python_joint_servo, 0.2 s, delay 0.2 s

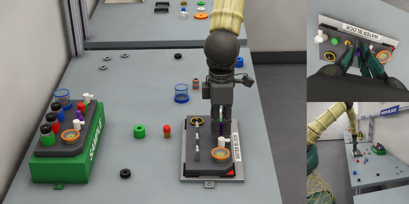R joints 132 7 29 103 -40 -42 74, 723 -28 936, 0 1 -100, 45 89 0, 13. Torso joints 639. Camera 1275 919 1684, -31 -80 -52, -92 39 -5
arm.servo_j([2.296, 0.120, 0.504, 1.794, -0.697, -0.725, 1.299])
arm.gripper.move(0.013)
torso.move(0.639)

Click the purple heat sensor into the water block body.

arm.servo_j([2.274, 0.105, 0.490, 1.792, -0.701, -0.695, 1.304])
arm.gripper.move(0.007)
